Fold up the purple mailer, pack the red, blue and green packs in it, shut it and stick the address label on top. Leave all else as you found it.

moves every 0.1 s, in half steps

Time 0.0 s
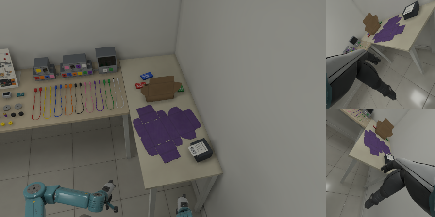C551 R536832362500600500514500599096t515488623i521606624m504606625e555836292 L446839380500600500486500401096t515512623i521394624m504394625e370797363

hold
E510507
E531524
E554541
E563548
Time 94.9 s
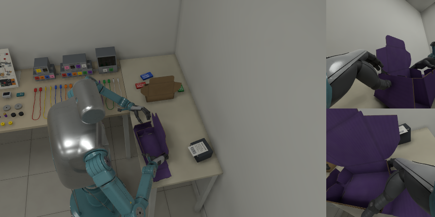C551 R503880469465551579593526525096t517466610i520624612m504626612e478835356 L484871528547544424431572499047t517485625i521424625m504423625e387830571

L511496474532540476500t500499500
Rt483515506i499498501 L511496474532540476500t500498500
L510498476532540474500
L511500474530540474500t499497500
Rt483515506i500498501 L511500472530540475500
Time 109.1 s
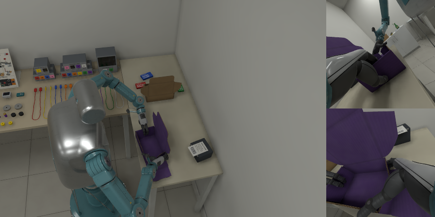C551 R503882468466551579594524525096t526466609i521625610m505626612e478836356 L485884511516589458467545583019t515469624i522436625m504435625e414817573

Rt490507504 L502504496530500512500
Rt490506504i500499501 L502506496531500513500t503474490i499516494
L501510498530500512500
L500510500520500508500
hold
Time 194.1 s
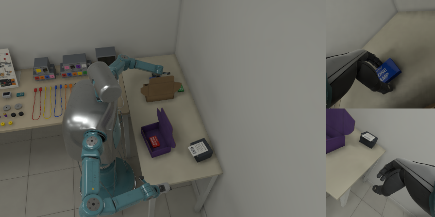C551 R514862399493598520595500532026t515527624i521567625m504568625e434791349 L502888650499600500529500404070t515496624i521411626m504411625e441815614

hold
hold
Lt500495500i500503500m500505500
hold
Lt500495500m500505500
Lt500495500i500503500m500505500
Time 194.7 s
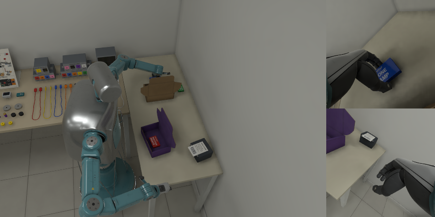C551 R514862399493598520595500532026t515527624i521567625m504568625e434791349 L502888650499600500529500404061t515491624i521414626m504416625e441815614

Lt500495500m500505500
Lt500495500i500503500m500505500
Lt500496500i500503500m500505500
Lt500501500i500504500m501500500
Li500504500
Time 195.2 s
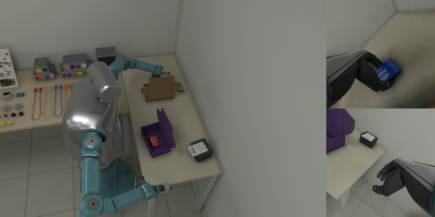C551 R514862399493598520595500532026t515527624i521567625m504568625e434791349 L502888650499600500529500404054t515488624i521419626m504420626e441815614

Li500504500
Li500505500
Li500506500
Lt500496500i500502499m499502499
Lt500490499i500503499m500503499
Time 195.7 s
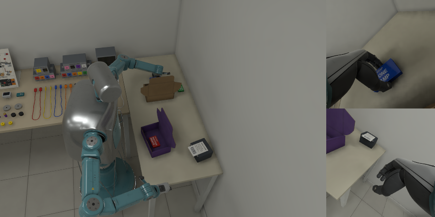C551 R514862399493598520595500532026t515527624i521567625m504568625e434791349 L502888650499600500529500404053t515490624i521423626m505420625e441815614

Lt501484499i499506499m500505499
Li499508499
Li499510499m500506500
Lm500506499
hold
Lt501487498
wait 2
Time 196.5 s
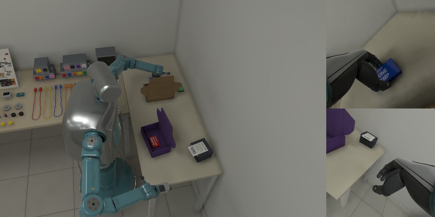C551 R514862399493598520595500532026t515527624i521567625m504568625e434791349 L502888650499600500529500404049t515487624i521423625m504422625e441815614

hold
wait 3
L500492500
L500476500
L500454500
L500434500
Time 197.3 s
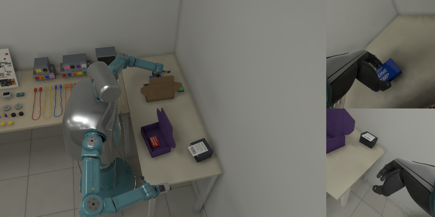C551 R514862399493598520595500532026t515527624i521567625m504568625e434791349 L502882650500600500529500404049t515487624i521423625m504422625e440813615

L500440500
L500468500
hold
hold
hold
hold
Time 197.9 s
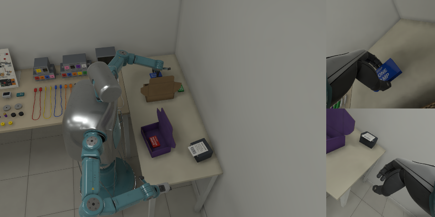C551 R514862399493598520595500532026t515527624i521567625m504568625e434791349 L502876650499600500529500404049t515487624i521423625m504422625e439808616

L522460498495502502500
L546420496488504500500
L556402494486504501500
L555406491486506504500
L552408488486506504500
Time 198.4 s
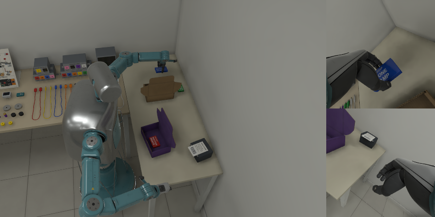C551 R514862399493598520595500532026t515527624i521567625m504568625e434791349 L513855648497599490525491404049t515487624i521423625m504422625e447808614

L552410481485506503500
L551410473485510503500
L553410465482516504500t500486499i500509499
L553410458482520504500
L553412449482522504500e557442475
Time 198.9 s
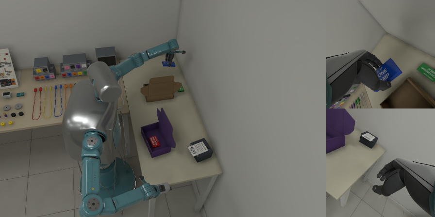C551 R514862399493598520595500532026t515527624i521567625m504568625e434791349 L526832639492596475514476404049t515487624i521423626m504422625e465803608

L548420446480524503500e545426481
L540428444481524501500e533424486
L531438439481524501500e520430488
L523446433481522501500e512438491
L513454423489520496500e491458504
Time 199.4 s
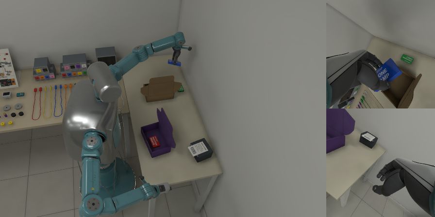C551 R514862399493598520595500532026t515527624i521567625m504568625e434791349 L535815622483591462494461408049t515487625i521423626m504422625e473785604

L505464412497520489500e472482517
L494474403502520485500e469492524
L487482395502518483500e468502521
L479490388502518483500e474498518
L474494385502518483500e476490514
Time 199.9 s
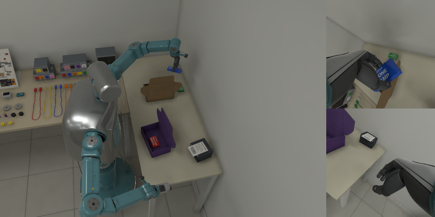C551 R514862399493598520595500532026t515527624i521567625m504568625e434791349 L532810596490594467473465410049t515487625i521423626m504422625e466782609

L471500386504518484500e484490509
L473500387502520483500e494492503
L472502389502520483500
L472502389502520483500
L472500389502518483500e521488487
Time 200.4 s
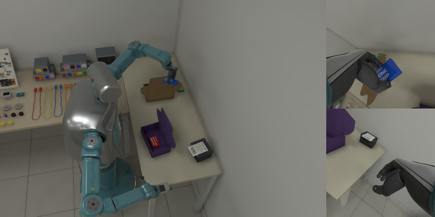C551 R514861399493598520595500532026t515527624i521567625m504568625e434792349 L525810567499596472453474415049t515487625i521423626m504422625e465781609

L472500389502518483500e529474480
L472500389502520485500e532466472
L472502389503520486500e538460464
L473502391504520484500e542456457
L473502391504518484500e548456446
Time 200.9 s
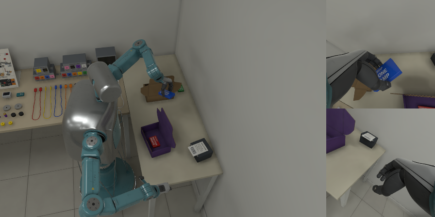C551 R513862399493598520595500532026t515527624i521567625m504568625e434791349 L519811541507596474438484423049t515487625i521423626m504422625e474772601

L473500391502518483500e548452438
L471502391502520485500e549452424
L471506395502520485500e543450418
L474512399504520484500e543458410
L476520411504520484500e540476415
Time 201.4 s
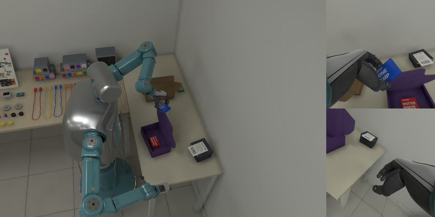C551 R514862399493598520595500532026t515527624i521567625m504568625e434791349 L512813511518595476423499436049t515487625i521423626m504422625e486760580

L476530423503520486500
L478540436504518489500
L480552445507516495500
L484562459510512503500
L486572472513510509500
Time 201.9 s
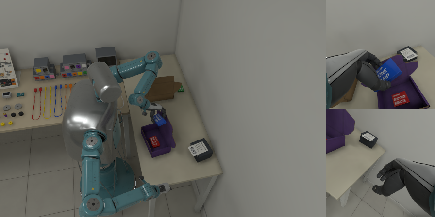C551 R514862399493598520595500532026t515527624i521567625m504568625e434791349 L507826496519596479415506448049t515487625i521423626m504422625e496762561

L487582486516510513500e520534459
L489592496516510513500e519540465
L491600504516510513500e518556476
L490606510516510513500e518574485
L489608512516510513500e514572483
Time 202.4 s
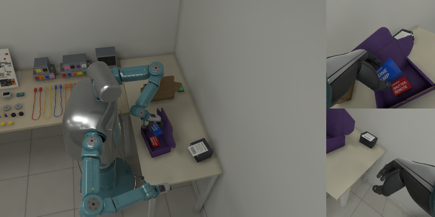C551 R514861399493598520595500532026t515527624i521567625m504568625e434791349 L503851497506600493410502456049t515487625i521423626m504422625e501775552

L491610511516510513500e511566481
L497606505511508509500e506578485
L500600500508506507500e501590494
L505590496e495596502
L508580493e490582501
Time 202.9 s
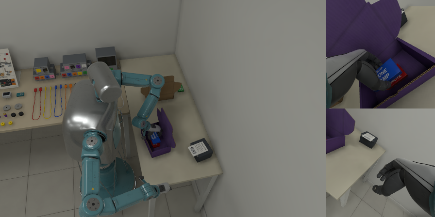C551 R514862399493598520595500532026t515527624i521567625m504568625e434792349 L503877497499600501408500461049t515487625i521423626m504422625e502797549

L506558494e490558501
L502536496e492536502
L500518500
hold
Lt502486498i500508499m499504499
hold
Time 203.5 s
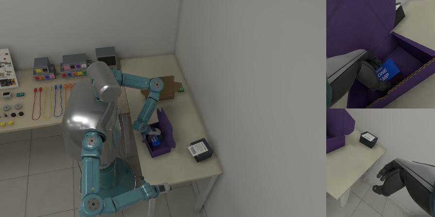C551 R514862399493598520595500532026t515527624i521567625m504568625e434791349 L503884497500600500408500461049t515487625i521423626m504422625e500806550

hold
Lt501493500i500504500m500502500
Lt500500501i499500500m501500500
Lt500501500i500499500m501499500
Lt500501500i500498500m500498500
Lt500501500i500498500m500498500
Lt500502500i500497500m500497500
Lt500508500i500491500m500492500
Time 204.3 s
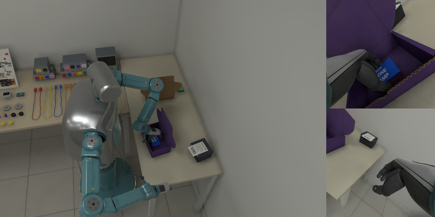C551 R514862399493598520595500532026t515527624i521567625m504568625e434791349 L503884497500600500408500461055t515490625i521420626m504419625e500806550

Lt500507500i500491500m500492500
Lt500504500
hold
hold
hold
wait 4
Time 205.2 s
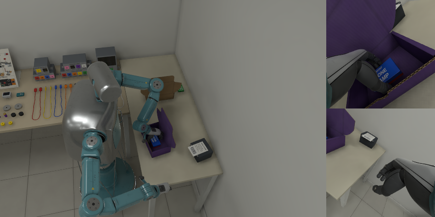C551 R514862399493598520595500532026t515527624i521567625m504568625e434791349 L503884497500600500408500461069t515496625i521411626m504411625e500806550

L500488500
L497464501
L494436503499500502500
L489410503498502504500e508446518
L486396501495506509500e505434528
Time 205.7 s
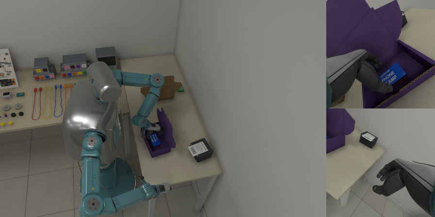C551 R514862399493598520595500533026t515527624i521567625m504568625e434791349 L502869497498600499407498462069t515496625i521411626m504411625e501799552

L484392500493510517500e500428541
L484392500491514525500
L484392500489516528500
L488396505487516527500
L492400514488516525500
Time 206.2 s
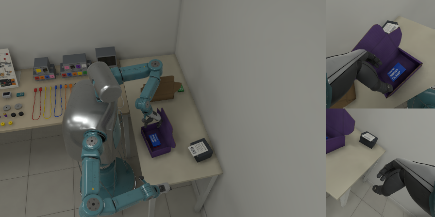C551 R514862399493598520595500533026t515527624i521567625m504568625e434791349 L497841498477597491406475475069t515496625i521411626m504411625e499783566

L498408529494512519500
L503416540503504506500e474450543
L506424551511496497500e474446534
L512434561515494490500e470450534
L517446569516492488500e462446541
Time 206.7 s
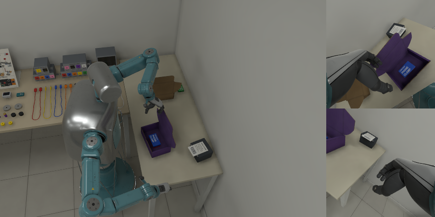C551 R514862399493598520595500532026t515527624i521567625m504568625e434791349 L499821511476597497406476475069t515496625i521411626m504411625e492770578

L523454574517492489500e460454544
L526462581510496490500e456490558
L532470586499502490500e442518584
L538478596489506491500
L543480604482508490500
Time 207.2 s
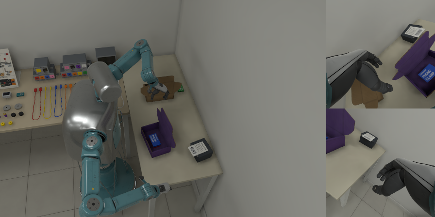C551 R514862399493598520595500533026t515527624i521567625m504568625e434791349 L507813533484599497405484474069t515496625i521411626m504411625e477769597

L548486608481508489500
L552492613481508489500
L554496614481508489500
L553498611481508489500
L552500609481508489500
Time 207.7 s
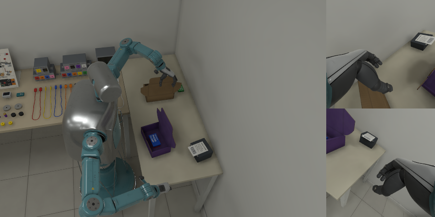C551 R514862399493598520595500532026t515527624i521567625m504568625e434791349 L521811562492598480402489484069t515496625i521411626m504411625e451781615

L552502609481510489500
L549506609481510489500
L546510607481508489500
L541514605488508489500
L534516599501508487500
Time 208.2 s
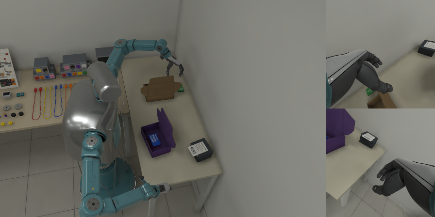C551 R514862399493598520595500532026t515527624i521567625m504568625e434791349 L533813589499594466400496493069t515496625i521411626m504411625e441786619

L531518593510508485500
L527520588519506483500
L523528586523506483500
L520534584526506482500
L518544579525506484500
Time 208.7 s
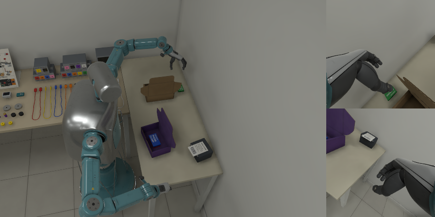C551 R514862399493598520595500532026t515527624i521567625m504568625e434791349 L540820613511598482401511500069t515496625i521411626m504411625e440787619

L518554571523506483500
L516564562519500490500
L518574551512490500500
L518584537504484509500
L517596528500480512500e540506494
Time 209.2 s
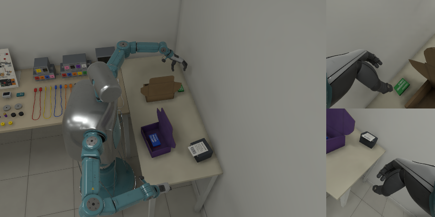C551 R514862399493598520595500532026t515527624i521567625m504568625e434791349 L545839627513599494401513496069t515496625i521411626m504411625e443790618

L515602518499480513500
L515604510500480512500
L513610505501480514500
L515610506501480514500
L511586506501486510500
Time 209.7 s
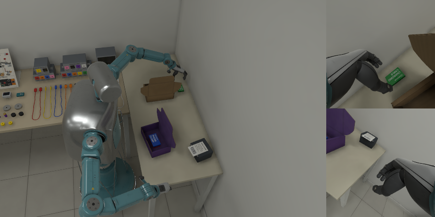C551 R514862399493598520595500532026t515527624i521567625m504568625e434791349 L548867629502600495402501478069t515496625i521411626m504411625e455795614

L505544503500492504500
hold
hold
hold
hold
hold
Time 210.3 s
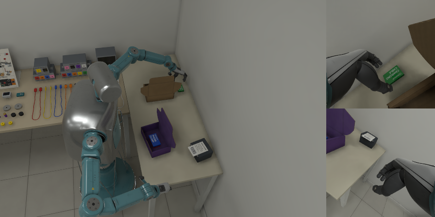C551 R514862399493598520595500532026t515527624i521567625m504568625e434791349 L548870629501600495403500476069t515496625i521411626m504411625e458797613

L504520500
L511538501
L514548499
L514548499
L512544500
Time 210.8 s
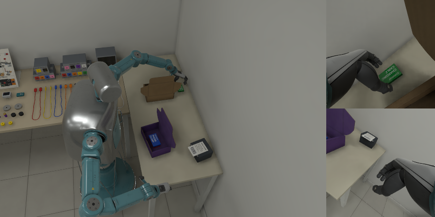C551 R514862399493598520595500532026t515527624i521567625m504568625e434791349 L551880629501600495403500476069t515496625i521411626m504411625e463802609

L506542501500502500500
L504540502
L502536501
L500522500
hold
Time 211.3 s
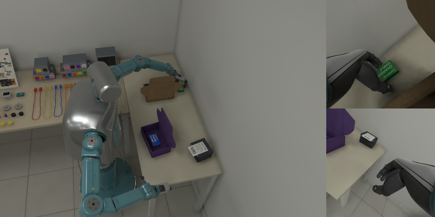C551 R514862399493598520595500532026t515527624i521567625m504568625e434791349 L551888630501600495403500477069t515496625i521411626m504411625e467809605

L500500500
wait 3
Lt500499500i500501500m500503501
Lt500496500i500504500m500505501
Lm500505500
Li500504500m500505500
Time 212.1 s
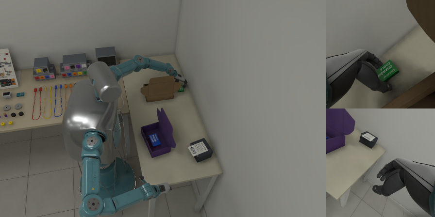C551 R514862399493598520595500532026t515527624i521567625m504568625e434791349 L551888630501600495403500477062t515493625i521414626m504416625e467809605

Lt500496500i500504500m500505500
Li500504500m500505500
Lt500497500i500504500m500505500
Lt500496500i500505500m500506500
Lt500496500i500505500m500506500
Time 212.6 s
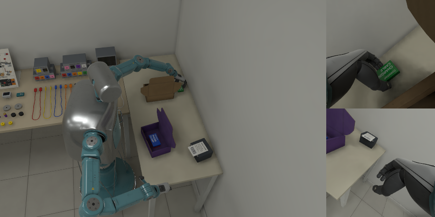C551 R514862399493598520595500532026t515527624i521567625m504568625e434791349 L551888630501600495403500477051t515488625i521421626m504424626e467809605

Lt500496500i500505500m500506500
Lt500496500i500506500m500506500
Lt500501500i500506500m500501500
Li500506500
Lt500497499i500502499m500502499
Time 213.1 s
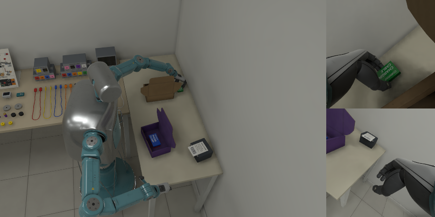C551 R514862399493598520595500532026t515527624i521567625m504568625e434791349 L551888630501600495403500477046t515489625i521428626m504427626e467809605

Lt501490499i500503499m500504499
Lt501484498i500506498m500506498
Lt501484498i500508498
Li500509498m500507498
hold
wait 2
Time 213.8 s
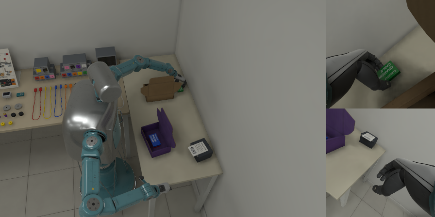C551 R514862399493598520595500532026t515527624i521567625m504568625e434791349 L551888630501600495403500477042t515486624i521428625m504429625e467809605

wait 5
L500498500
L500484500
L500464500e490470515
L500442500e484456521
L500434500e482452520
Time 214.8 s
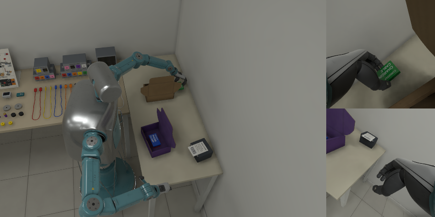C551 R514862399493598520595500532026t515527624i521567625m504568625e434791349 L552880629501600495403500477042t515486624i521428625m504429625e465803608

L500454500e486470513
hold
hold
hold
hold
L490456501500502500500
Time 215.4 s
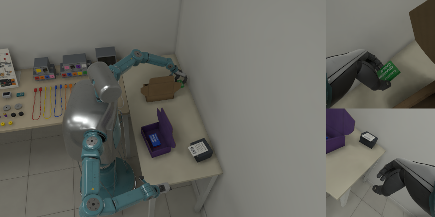C551 R514862399493598520595500533026t515527624i521567625m504568625e434792349 L551876629501600495403500477042t515486624i521428625m504429625e464800609

L479412500499506497500
L469388503497518494500
L464388503496530491500
L464388503495536488500
L464390499493538487500
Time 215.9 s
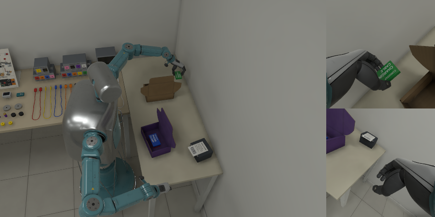C551 R514862399493598520595500532026t515527624i521567625m504568625e434792349 L544850630506600492400505495042t515486624i521428625m504429625e449791617

L462394490492540486500
L461400479493536487500
L463406464495518493500
L464414453497500496500
L465424439498488499500
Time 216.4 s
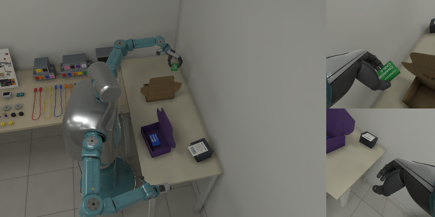C551 R514862399493598520595500532026t515527624i521567625m504568625e434792349 L535824623512598486402514515042t515486624i521428625m504429625e437788619

L465434431499484502500t499486498m501506499
L466446424499484502500
L468458421499484502500
L466468413502486505500
L465474405504488509500
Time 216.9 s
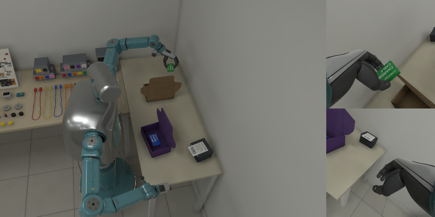C551 R514862399493598520595500532026t515527624i521567625m504568625e434792349 L526811604513599489401513501042t514486624i521428625m505428626e427787620

L462482395506488515500
L462490387506488517500
L459498384506488517500t502486498i499508499m500507498
L458504381506488517500
Re501500498 L459508384506488517500e584478485
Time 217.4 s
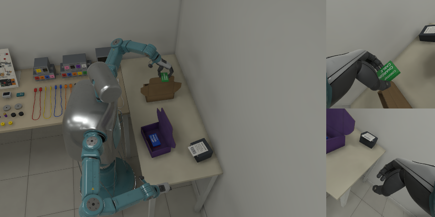C551 R514862399493598520595500532026t515527624i521567625m504568625e434792349 L515809575500600496400500490042t515486624i521428625m504428626e438786619

L462508387506488517500e596470475
L463508388509488516500e607464463
L463514386508488518500e621464446
L464516387506488517500e621462430
L465520389506488517500e613454416
